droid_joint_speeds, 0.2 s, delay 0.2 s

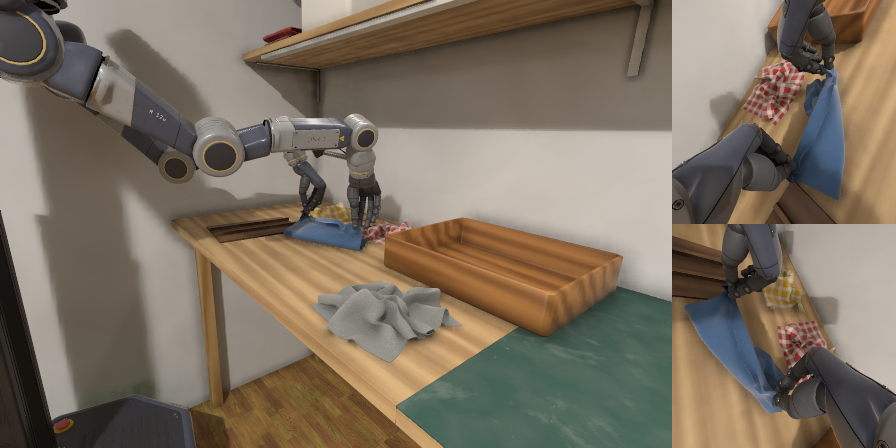R joints -8 65 24 29 -1 -76 -54, 676 -131 829, -14 -15 -98, 65 74 -20, 0, tips 15 37 126, 20 49 125, 8 50 127, -13 47 122, -28 49 109. L joints -8 50 -14 56 11 -82 0, 618 51 832, -22 8 -97, -91 33 24, 0, tips 13 -47 123, 22 -49 125, 3 -45 125, -13 -47 122, -28 -49 109. Torso joints 554. Base. Camera 226 -893 1070, 44 86 -27, 89 -46 1

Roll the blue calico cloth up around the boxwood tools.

[0.00, 0.00, 0.00, 0.00, 0.00, 0.00, 0.00, 1.00, 0.000, 0.000, 0.000, 0.000, 0.000, 0.000, 0.000, 0.000, 0.000, 0.000, 0.000, 0.000, 0.000, 0.000, 0.000, 0.00, 0.00, 0.00, 0.00, 0.00, 0.00, 0.00, 1.00, 0.000, 0.000, 0.000, 0.000, 0.000, 0.000, 0.000, 0.000, 0.000, 0.000, 0.000, 0.000, 0.000, 0.000, 0.000, 0.000, 0.000, 0.000, 0.00]
